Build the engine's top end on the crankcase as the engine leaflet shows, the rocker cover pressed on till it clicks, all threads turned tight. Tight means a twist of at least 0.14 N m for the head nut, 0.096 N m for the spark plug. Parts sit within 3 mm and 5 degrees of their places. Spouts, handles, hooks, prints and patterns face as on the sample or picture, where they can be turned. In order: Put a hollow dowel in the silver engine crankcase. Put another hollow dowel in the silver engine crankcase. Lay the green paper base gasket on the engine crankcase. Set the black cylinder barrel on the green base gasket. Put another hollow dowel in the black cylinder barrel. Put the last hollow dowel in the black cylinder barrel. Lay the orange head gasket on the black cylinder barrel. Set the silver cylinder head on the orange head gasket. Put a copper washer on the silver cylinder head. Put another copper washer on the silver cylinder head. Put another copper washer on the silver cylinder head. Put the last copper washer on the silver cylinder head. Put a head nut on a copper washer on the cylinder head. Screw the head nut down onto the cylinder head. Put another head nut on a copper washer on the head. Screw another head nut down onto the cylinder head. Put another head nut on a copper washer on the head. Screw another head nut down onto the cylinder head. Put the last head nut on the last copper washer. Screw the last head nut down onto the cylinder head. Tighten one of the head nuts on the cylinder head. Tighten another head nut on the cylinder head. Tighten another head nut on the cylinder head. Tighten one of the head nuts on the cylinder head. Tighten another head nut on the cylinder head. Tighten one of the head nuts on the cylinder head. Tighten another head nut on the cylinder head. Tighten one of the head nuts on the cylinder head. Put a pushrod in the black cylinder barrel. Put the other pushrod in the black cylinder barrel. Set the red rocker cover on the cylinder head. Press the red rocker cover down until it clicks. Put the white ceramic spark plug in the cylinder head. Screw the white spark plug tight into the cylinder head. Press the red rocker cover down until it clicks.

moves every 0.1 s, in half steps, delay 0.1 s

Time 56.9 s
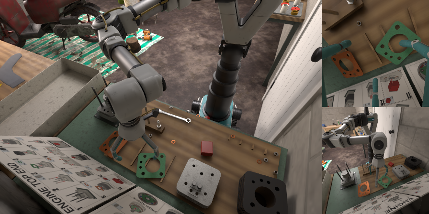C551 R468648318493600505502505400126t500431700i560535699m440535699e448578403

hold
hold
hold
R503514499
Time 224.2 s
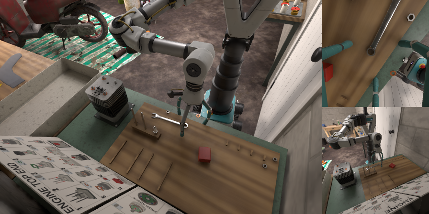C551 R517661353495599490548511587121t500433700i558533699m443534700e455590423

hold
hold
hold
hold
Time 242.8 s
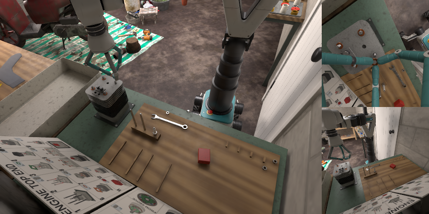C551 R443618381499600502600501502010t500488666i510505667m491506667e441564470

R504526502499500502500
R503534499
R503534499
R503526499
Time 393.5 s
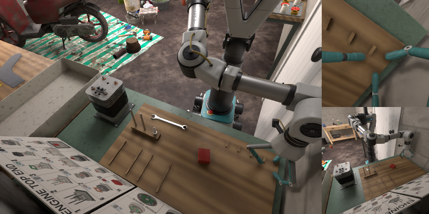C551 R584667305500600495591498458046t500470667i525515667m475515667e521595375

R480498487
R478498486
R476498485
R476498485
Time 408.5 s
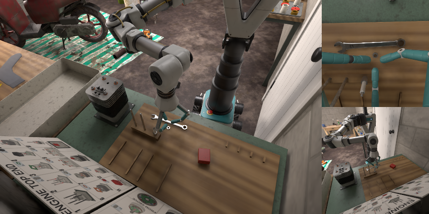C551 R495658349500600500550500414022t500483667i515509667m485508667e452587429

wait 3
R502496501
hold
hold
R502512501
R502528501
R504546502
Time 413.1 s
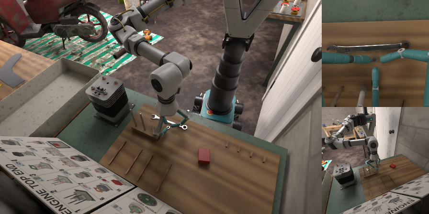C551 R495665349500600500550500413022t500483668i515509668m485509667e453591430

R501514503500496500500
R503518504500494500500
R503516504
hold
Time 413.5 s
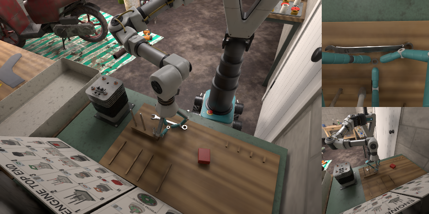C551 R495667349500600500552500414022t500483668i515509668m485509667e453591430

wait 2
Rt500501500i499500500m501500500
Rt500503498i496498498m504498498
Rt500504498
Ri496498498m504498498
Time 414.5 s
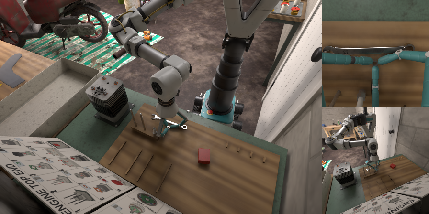C551 R495668349500600500552500415013t500487666i511507666m489506666e453592430

R512500490t500500501i501500501m499501501
R512504490m498501502
R508504493
hold
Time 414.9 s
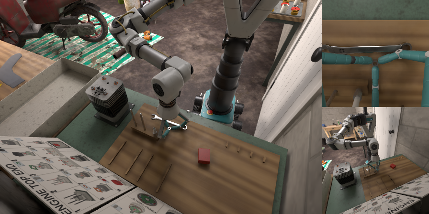C551 R496669347500600500552500415014t500487667i512506667m489507667e454592429

hold
Rt500499501
Rm501500500
R502502501500502500500t500502499i497499499m504498498
Ri496498498
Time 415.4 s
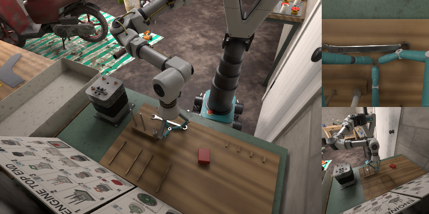C551 R497669347500600500552500415014t500487667i512506667m489506667e454593428

hold
Rt500502500
Ri498499499
hold
hold
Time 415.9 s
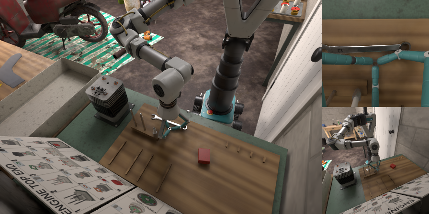C551 R497669347500600500551500414010t500488666i510506666m491506666e454593428

R504496502
R504492502
R502486501
R502480501
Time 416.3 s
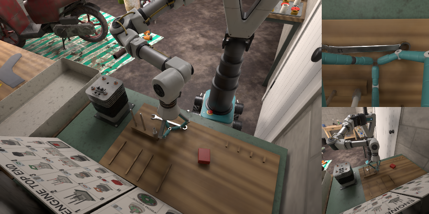C551 R497669347500600500551500414010t500488666i510506666m491506666e454593428

R502478501
R502482501
R502486501
hold
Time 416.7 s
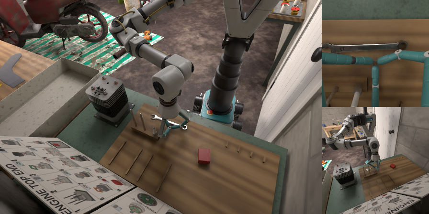C551 R497666347500600500551500414010t500488666i510506666m491506666e454592428

Ri498499500
hold
hold
R502490501i498499499
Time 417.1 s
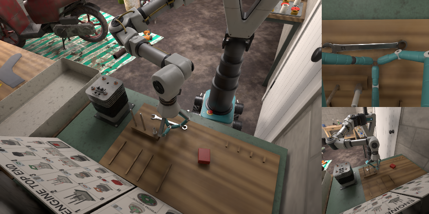C551 R497665347500600500551500414010t500488666i510506667m491506666e454591428

R502482501
R501468503
R501454503500498500500
R497440505t500502499
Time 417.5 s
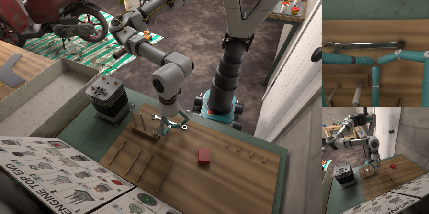C551 R497663347500600500551500414010t500488666i510506667m491506666e453591428

R491432509500496500500
R484432514500492500500
R477432517502490501500
R471436521502488501500
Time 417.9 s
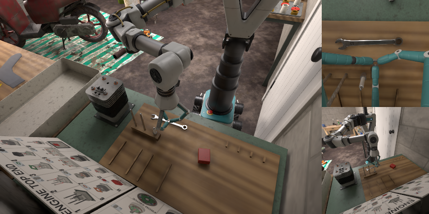C551 R495653348500600500553500415010t500488666i510506667m491506666e452587429

R468438522502486501500
R463440523502486501500
R461442527502484501500
R458442528502484501500
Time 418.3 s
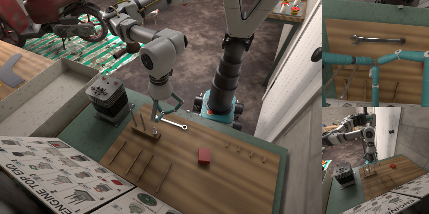C551 R490644351500600500559500420010t500488666i510506667m491506666e449582432

R460444529500484500500
R457446530500484500500
R456450529502484501500e482468543
R453454530502484501500
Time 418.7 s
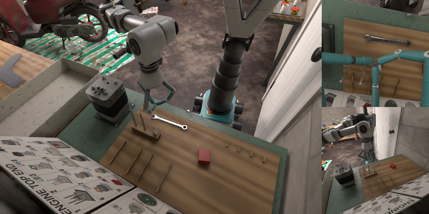C551 R483635356500600500566501425010t500488666i510506667m491506666e446577438

R452456531502484501500
R450458535502484501500
R447462536502484501500
R445466537502484501500
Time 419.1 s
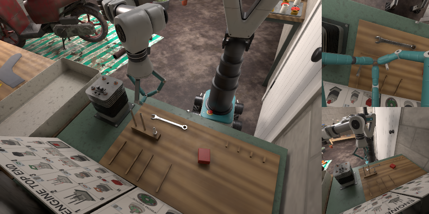C551 R475628361499600501573501432010t500488666i510506667m491506666e444572445

R445470537500484500500
R445474537500484500500
R444476538500484500500
R442478537502484501500
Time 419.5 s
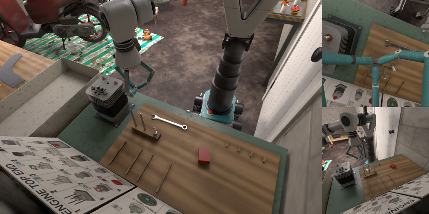C551 R465623367499600501579501438010t500488666i510506667m491506666e442569452

R442480537502484501500
R442480537502484501500
R441480539502484501500
R441480539501484503500
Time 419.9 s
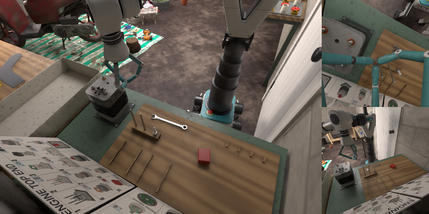C551 R455620372499600502584502446010t500488666i510506667m491506666e441566460

R441480539501484503500
R442480537500486500500
R442480537500486500500
R442482537500484500500
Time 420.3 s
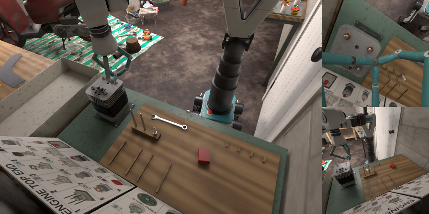C551 R445617379498600502589502454010t500488666i510506667m491506666e441564467

R441482539502484501500
R441484539502484501500
R444488538502486501500i497498498m502500500
R455504530500488500500
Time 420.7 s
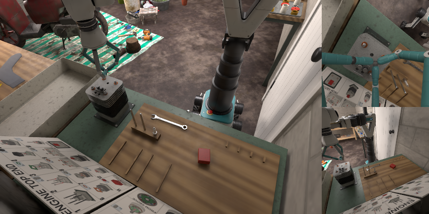C551 R435615385499600503592502462010t500488666i510506667m491506666e442562473

R467520524499490502500
R482528513
R494526508t500502500i498499500m503497499
R501514503500500500500
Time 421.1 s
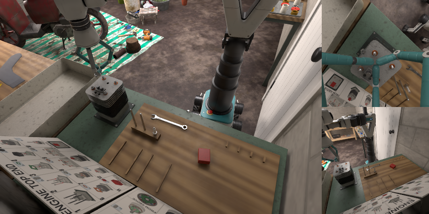C551 R429617389498600502595502467006t500490665i507504665m492506667e442561477

Rt500498502i501501502m499499501
R502500501t500498502i502501502m497502501
hold
hold
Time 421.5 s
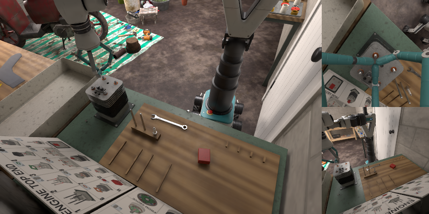C551 R428619389499600503595502467006t500489667i508504667m493504667e442561478

hold
hold
hold
hold
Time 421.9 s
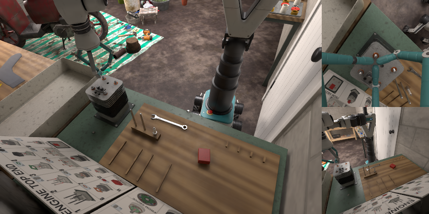C551 R428620389499600503595502467008t500489667i508505667m491505667e442561478

hold
hold
R498498487500492500500t500497500i503502500m497501500
R492498471500482500500t500493500i507504500m494503500
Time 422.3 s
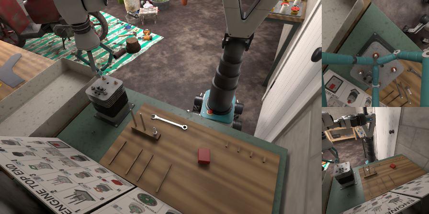C551 R428620389499600503595502467008t500489667i508505667m491505667e442561478

R483500450500470500500t500494500
R477500436498460499500
R475500426498456499500
R475500424498452499500
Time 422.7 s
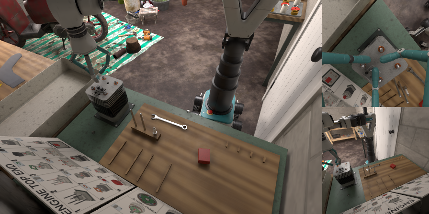C551 R426620383499600502598502481022t500483668i515509667m485508667e441564471

R475502422500452500500
R473502423500452500500
R475506424500452500500
R475512426498452499500
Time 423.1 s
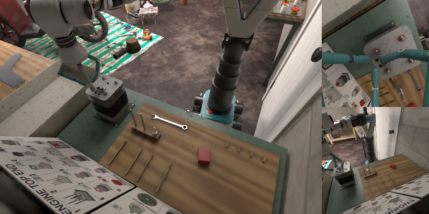C551 R421621370500600502600500507022t500483668i515509667m485508667e442568457

R476520429497452501500
R477528432497452501500
R477540436497452501500
R480552440497452501500e518512435
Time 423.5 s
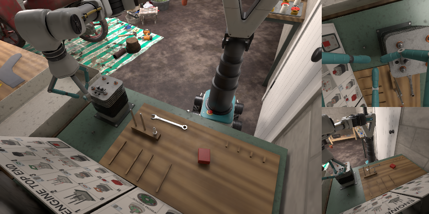C551 R416624358500600501594499534022t500483668i515509667m485508667e444570443

R482570448497458501500
R486586457497464501500
R492600471
R497608485499488502500
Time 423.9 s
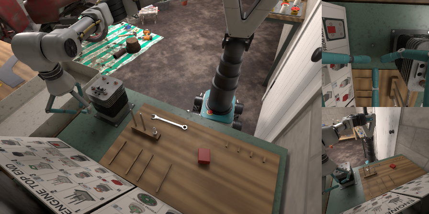C551 R413635348501600500583499556022t500483668i515509667m485508667e447573434

R500610496
R502608501
R503592504
R503572504
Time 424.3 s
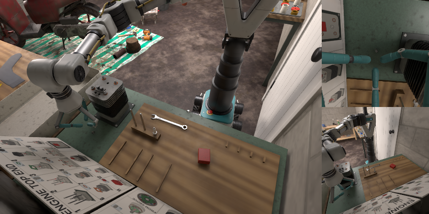C551 R412653346500600501580499560022t500483668i515509667m485508667e449579431

R504542502
R504520502
hold
hold
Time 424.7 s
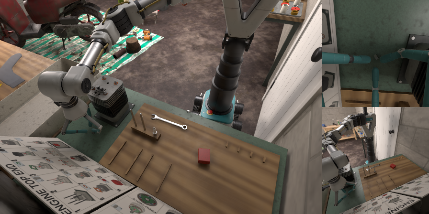C551 R412662346500600500580500560022t500483668i515509667m485508667e450583431

hold
hold
R504508502
R505520503
R505528503
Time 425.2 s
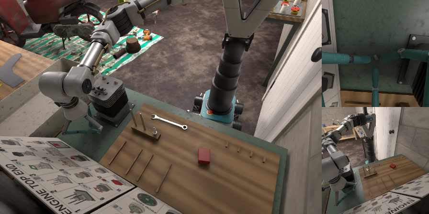C551 R412663346500600500580500560022t500483668i515509667m485508667e450584431

R504528500
R504520497
R504512493
R506504489
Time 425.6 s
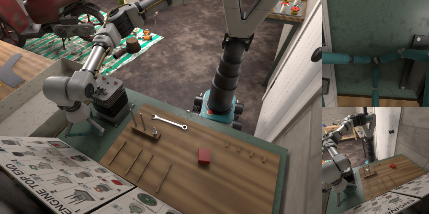C551 R412668346500600500580500560022t500483668i515509667m485508667e451585431

R506500488
R506496485
R505494487
R505486491
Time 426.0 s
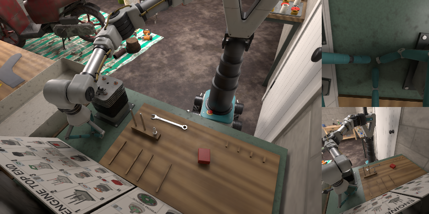C551 R413669344500600500580500560022t500483668i515509667m485508667e452586428

R505476498
R503466506e494484503
R500462513
R501470512
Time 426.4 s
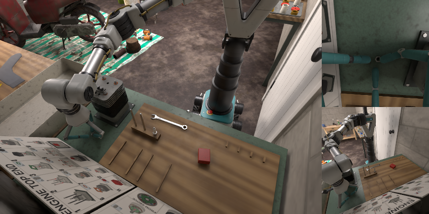C551 R413666343500600500580500560022t500483668i515509667m485508667e452585427

hold
R503492504500498500500
hold
hold
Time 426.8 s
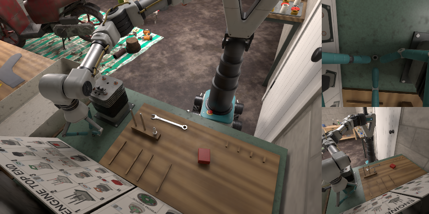C551 R413663344500600500580500560022t500483668i515509667m485508667e450583429

hold
R504506502
R504516502500498500500
R504526500
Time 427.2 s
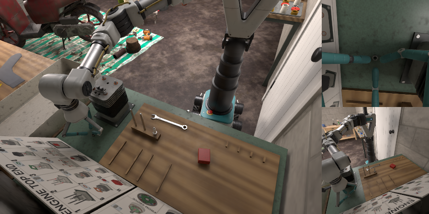C551 R412664344500600500579500561022t500483668i515509667m485508667e450583429

R503528499500496500500
R504526500
R504520502
hold
